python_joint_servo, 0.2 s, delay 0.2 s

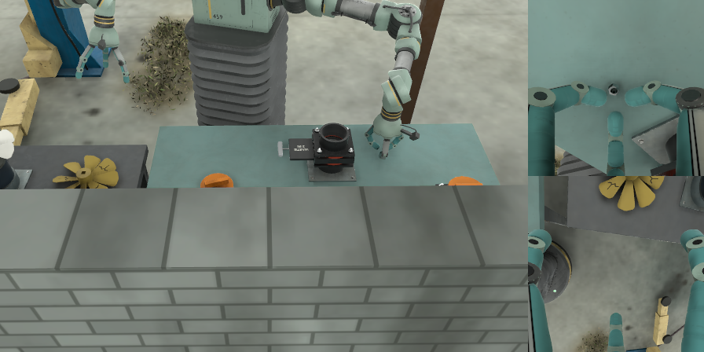R joints 85 65 -66 131 -145 128 -69, 431 -321 1073, 32 -9 -94, -9 -99 7, 142, tips 0 -82 147, 71 41 147, -71 41 147. L joints 55 86 -69 90 -119 90 -15, 363 591 887, 0 0 -100, 99 13 0, 23, tips 0 19 132, 17 -10 133, -16 -10 133. Torso joints 396. Base. Camera 1559 534 1979, -66 -19 -73, -27 96 -1
right.servo_j([1.477, 1.129, -1.153, 2.288, -2.532, 2.240, -1.208])
right.gripper.move(0.142)
right.move_thumb(0.000, -0.082, 0.147)
right.move_index(0.071, 0.041, 0.147)
right.move_middle(-0.071, 0.041, 0.147)
left.servo_j([0.953, 1.500, -1.212, 1.573, -2.074, 1.564, -0.264])
left.gripper.move(0.023)
left.move_thumb(0.000, 0.019, 0.132)
left.move_index(0.017, -0.010, 0.133)
left.move_middle(-0.016, -0.010, 0.133)
torso.move(0.396)
base.move(0.000, 0.000, 0.000)

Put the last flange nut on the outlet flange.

left.servo_j([0.950, 1.495, -1.213, 1.564, -2.074, 1.563, -0.249])
left.move_index(0.016, -0.009, 0.132)
left.move_middle(-0.016, -0.010, 0.132)
